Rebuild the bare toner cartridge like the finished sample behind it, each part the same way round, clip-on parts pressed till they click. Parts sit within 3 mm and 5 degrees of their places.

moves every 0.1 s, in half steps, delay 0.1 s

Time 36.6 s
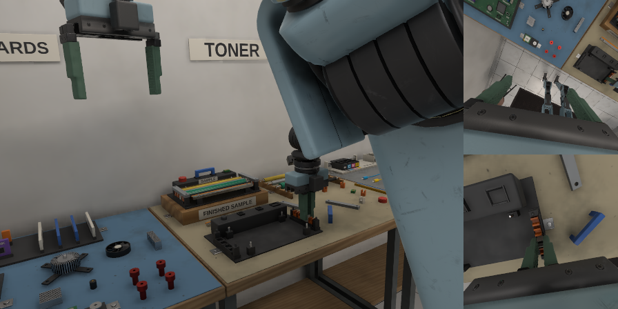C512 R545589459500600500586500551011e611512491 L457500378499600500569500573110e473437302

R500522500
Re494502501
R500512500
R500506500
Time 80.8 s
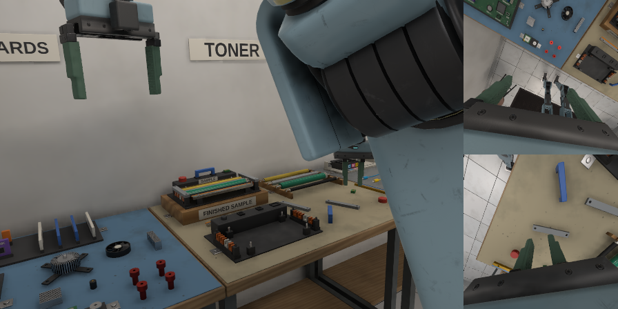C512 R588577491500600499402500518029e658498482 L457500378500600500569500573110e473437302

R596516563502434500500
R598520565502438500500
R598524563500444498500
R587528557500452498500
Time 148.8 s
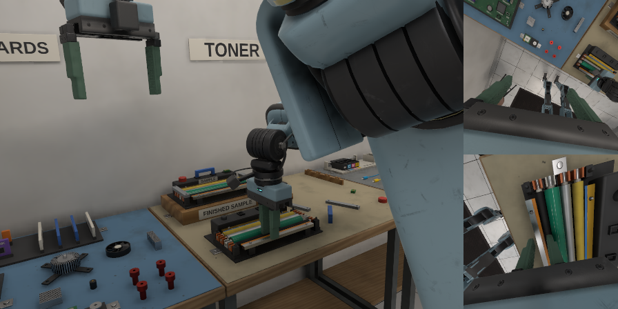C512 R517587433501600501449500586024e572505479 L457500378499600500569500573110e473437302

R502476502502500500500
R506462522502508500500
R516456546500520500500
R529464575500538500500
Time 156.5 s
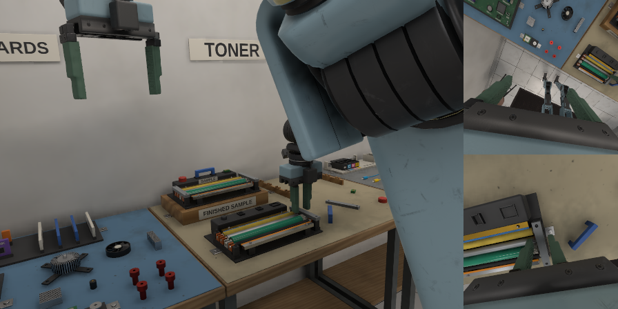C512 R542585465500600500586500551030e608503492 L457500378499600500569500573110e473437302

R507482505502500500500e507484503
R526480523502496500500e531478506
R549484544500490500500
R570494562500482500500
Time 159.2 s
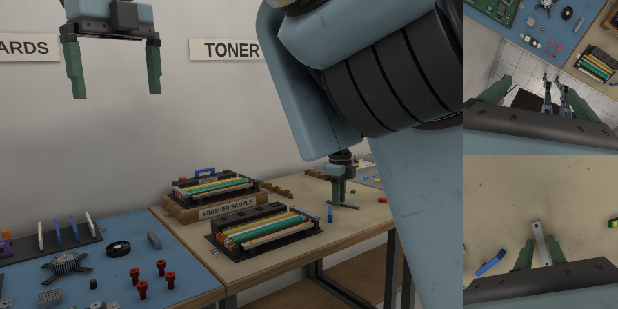C512 R578594496500600500565500576030e645502488 L457500378499600500569500573110e473437302

hold
hold
R500494500
R498480500
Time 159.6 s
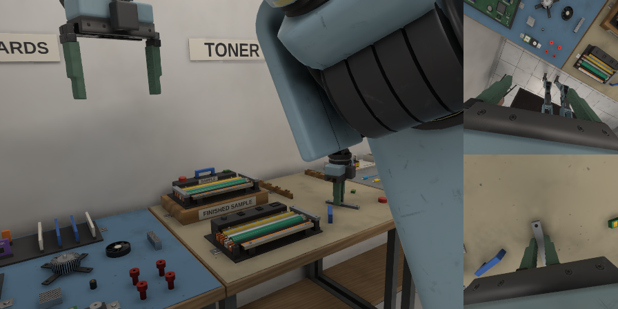C512 R578594496500600500565500576015e645502488 L457500378499600500569500573110e473437302

R487466491
R470456478500502500500
R448456464500504500500e461482513
R427460447500506500500
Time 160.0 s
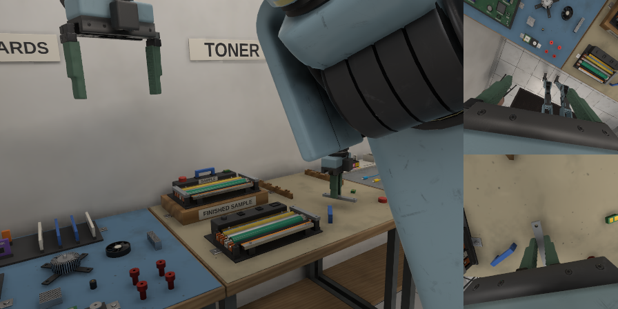C512 R573586493500600500566500576015e644500488 L457500378499600500569500573110e473437302

R414468437500510500500
R409476434500510500500
R407480433500510500500
R407484433500512500500e395496505
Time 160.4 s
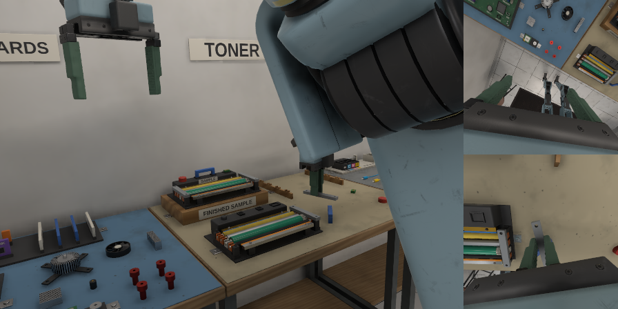C512 R554580480500600501570499571015e628498492 L457500378499600500569500573110e473437302

R409486434498512500500e393498496
R407488433498512500500e394500490
R407492433500512502500e394504482
R409494434502512502500e397506474
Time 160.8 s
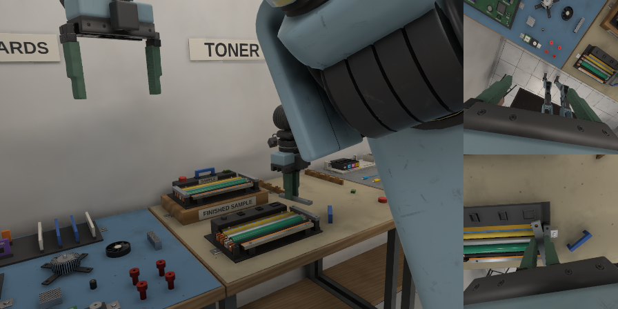C512 R533577465501600500577499564015e604498492 L457500378499600500569500573110e473437302

R407494433500512502500e395506464
R407500431500512500500
R407502433500512500500
R407504433500510500500
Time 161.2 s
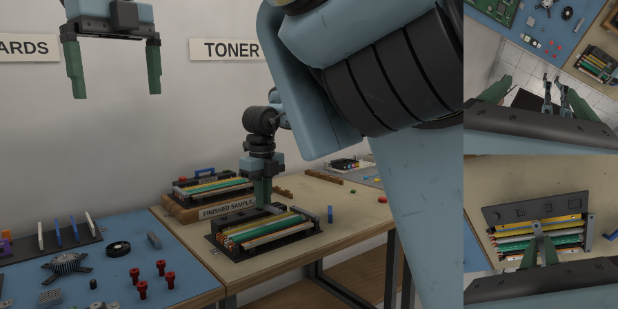C512 R512576450501600501582499557015e581499485 L457500378499600500569500573110e473437302

R414508437500508502500
R423512445500506502500
R439516456500504502500
R455520469
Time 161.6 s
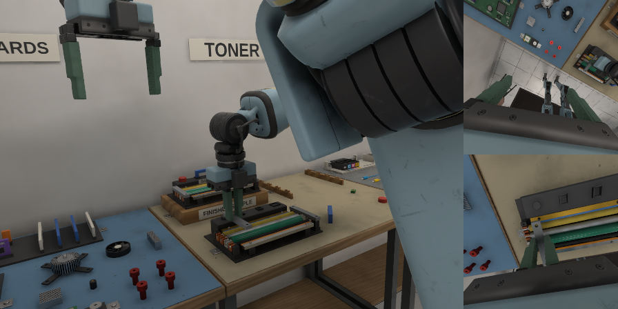C512 R494578437501600500586499552015e562503472 L457500378499600500569500573110e473437302

R473520483500502500500
R489516492
R496510499
hold
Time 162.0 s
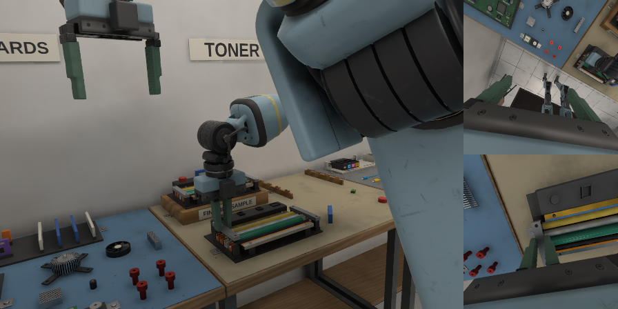C512 R489582434501600500586499551015e556507465 L457500378499600500569500573110e473437302

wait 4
R500502500
R500506498
R500514498
R500522500502500502500
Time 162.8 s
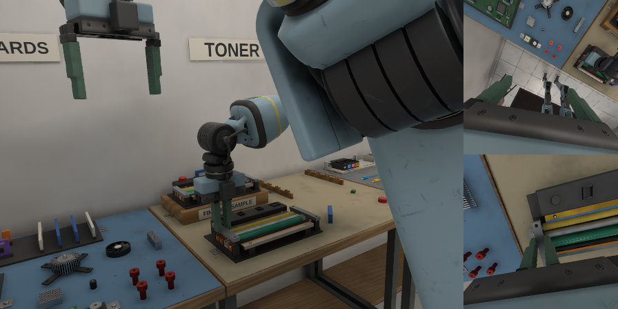C512 R489583434501600500586499551015e556507465 L457500378499600500569500573110e473437302

R502516500
hold
hold
R500500500500500500500
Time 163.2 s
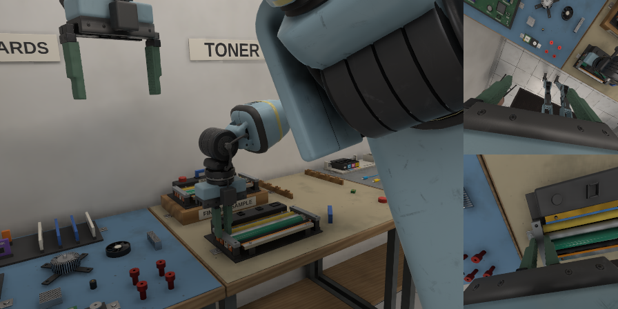C512 R489586434500600501586500551015e556509465 L457500378500600500569500573110e473437302

hold
hold
R500510500
R500518500
R500526500
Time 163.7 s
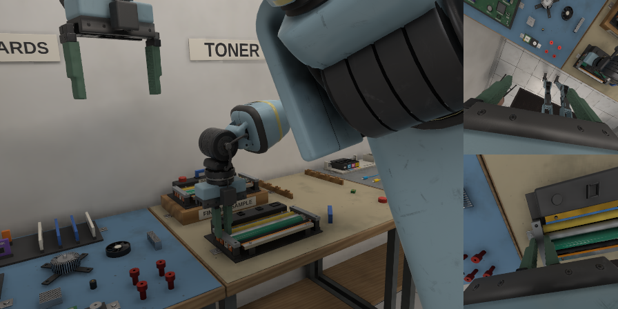C512 R489586434500600500586500551015e556509464 L457500378499600500569500573110e473437302

R500532500
hold
R500528500
R500518500
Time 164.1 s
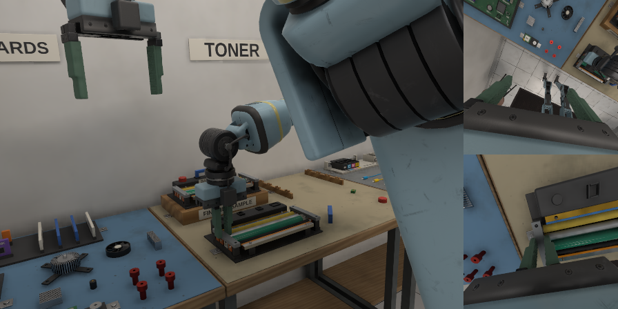C512 R489586434500600501586500551015e556509464 L458500377499600500569500573110e473437303

R500510500
R500502500
R500496500
hold
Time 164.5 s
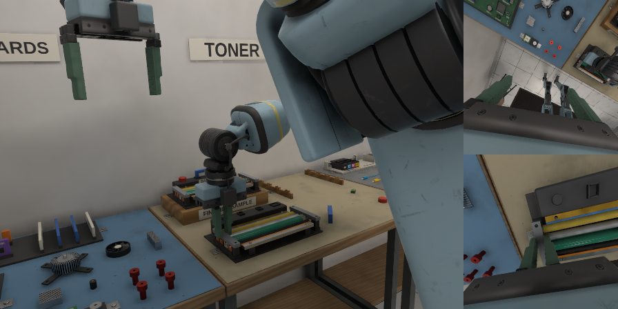C512 R489586434500600501586500551015e556509465 L457500378499600500569500573110e473438302

hold
R500496500500500500511
hold
hold
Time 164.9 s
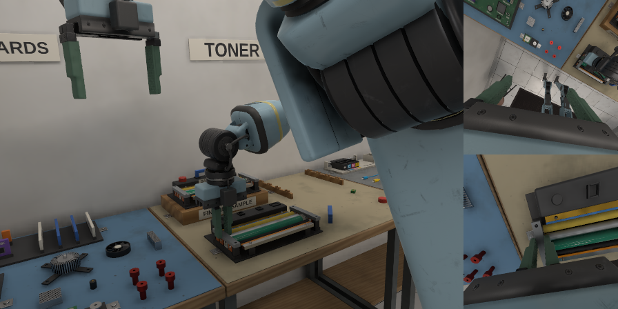C512 R489586434499600501586500551020e556509465 L457500378499600500569500573110e473437302

hold
R502496500
R502484500
R517476509500492500500
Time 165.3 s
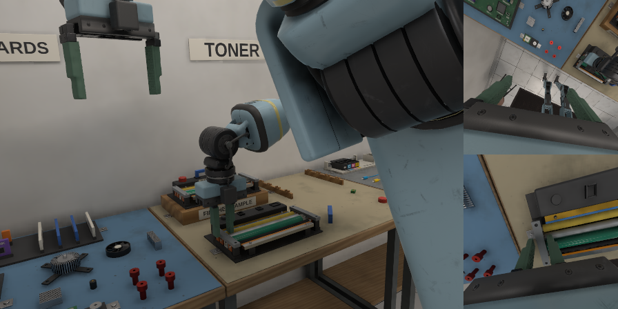C512 R489585434500600501586500551026e556508465 L457500378499600500569500573110e473437302

R541476522500476500500e533474539
R561482534500460500500e549472552
R572488538500446500500
R572492538500438500500
